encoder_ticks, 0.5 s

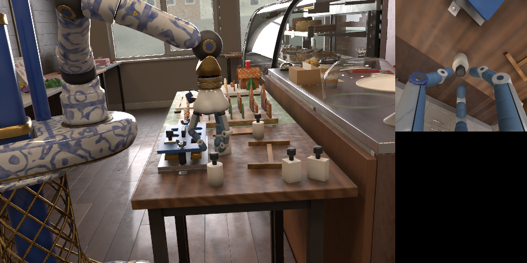R joints -78 -54 -117 100 -54 62 -1, 300 -413 114, 0 0 -100, 94 -34 0, 36, tips 0 -26 146, 23 13 147, -23 13 147. Torso joints 550. Base. Camera -132 -1203 411, 42 86 -27, 89 -46 -7
1165,1438,717,3186,1435,2756,2041,36,0,-26,146,23,13,147,-23,13,147,550,0,0,2048

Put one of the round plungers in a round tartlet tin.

1162,1427,704,3195,1419,2739,2046,27,0,-21,146,19,11,147,-19,11,147,550,0,0,2048
